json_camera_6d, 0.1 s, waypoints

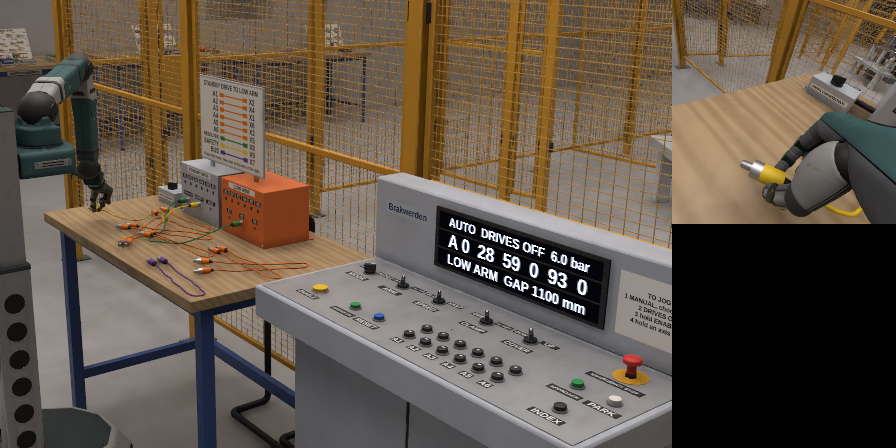R -884 -59 3442, -33 83 46, 55 -22 80, 6, tips 16 31 124, 16 60 125, 6 43 72. Base. Camera 1824, 2 -96 -28
{"arm": {"position": [-0.884, -0.059, 3.442], "rotation": [-0.765, -0.518, 0.382, 0.552, -0.224, 0.803], "gripper": 0.006, "thumb": [0.016, 0.031, 0.124], "index": [0.016, 0.060, 0.125], "middle": [0.006, 0.043, 0.072]}, "base": [0.000, 0.000, 0.000]}

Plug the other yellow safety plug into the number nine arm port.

{"arm": {"position": [-0.856, -0.155, 3.406], "rotation": [-0.680, -0.563, 0.470, 0.640, -0.142, 0.756], "gripper": 0.000, "thumb": [0.017, 0.048, 0.119], "index": [0.018, 0.043, 0.119], "middle": [0.006, 0.043, 0.067]}, "base": [0.000, 0.000, 0.000]}
